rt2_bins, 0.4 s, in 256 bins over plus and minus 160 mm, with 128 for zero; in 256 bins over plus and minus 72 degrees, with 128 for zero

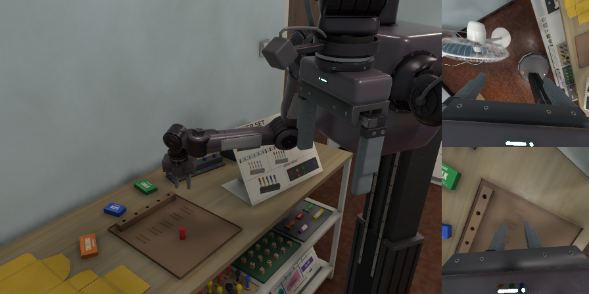R 411 -429 931, -10 -17 -98, -87 50 0, 33. L 396 345 1416, 0 0 -100, 0 -100 0, 110. Base. Camera 670 701 1647, -30 -84 -44, -94 34 -1

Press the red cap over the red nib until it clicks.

0 154 207 101 130 127 146 180 128 128 128 128 128 128 0 128 128 128
